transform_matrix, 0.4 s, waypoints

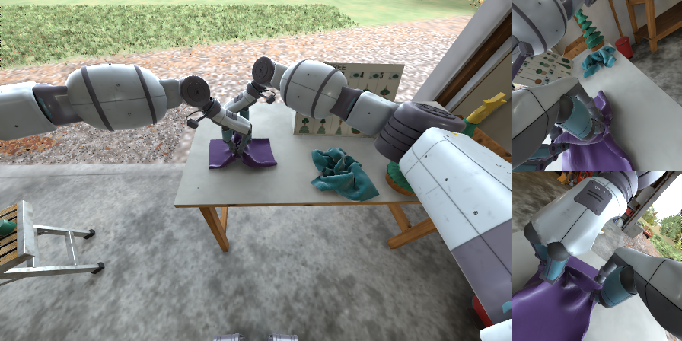R 810 78 82, 0 3 -100, -10 99 3, 0, tips 22 46 154, 29 65 155, 4 61 154. L 701 62 85, 1 -1 -100, -10 100 -1, 0, tips 21 -42 154, 31 -60 154, 7 -57 153. Base. Head 0 52. Camera 218 0 563, 62 0 -78, 0 -100 0
right matrix: -0.995 -0.102 0.005 0.810 -0.102 0.994 0.026 0.078 -0.007 0.025 -1.000 0.082; gripper: 0.000; thumb: 0.022 0.046 0.154; index: 0.029 0.065 0.155; middle: 0.004 0.061 0.154
left matrix: -0.995 -0.100 0.006 0.701 -0.100 0.995 -0.006 0.062 -0.006 -0.007 -1.000 0.085; gripper: 0.000; thumb: 0.021 -0.042 0.154; index: 0.031 -0.060 0.154; middle: 0.007 -0.057 0.153
base: 0.000 0.000 0.000
head: -0.001 0.901

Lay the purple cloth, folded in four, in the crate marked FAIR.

right matrix: -0.994 -0.111 0.003 0.788 -0.111 0.994 0.025 0.003 -0.006 0.025 -1.000 0.217; thumb: 0.026 0.084 0.137; index: 0.029 0.041 0.143; middle: 0.007 0.049 0.148
left matrix: -0.995 -0.104 0.006 0.680 -0.104 0.995 0.002 -0.011 -0.007 0.001 -1.000 0.209; thumb: 0.025 -0.080 0.137; index: 0.028 -0.037 0.143; middle: 0.007 -0.049 0.148
